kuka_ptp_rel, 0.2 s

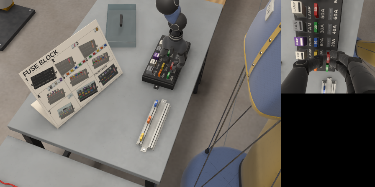R joints 82 52 -124 134 -62 -31 1, 413 -273 88, 0 0 -100, -97 26 0, 5, tips 0 -14 177, 15 13 178, -15 14 178. Torso joints 942. Base. Camera 462 738 1251, 6 -58 -81, -99 -10 0

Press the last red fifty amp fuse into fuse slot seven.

GRIP(0.0)
SET_thumb({thumb_x 0.0, thumb_y 3.0, thumb_z -1.0})
SET_index({index_x 0.0, index_y -3.0, index_z -1.0})
SET_middle({middle_x 0.0, middle_y -3.0, middle_z -1.0})
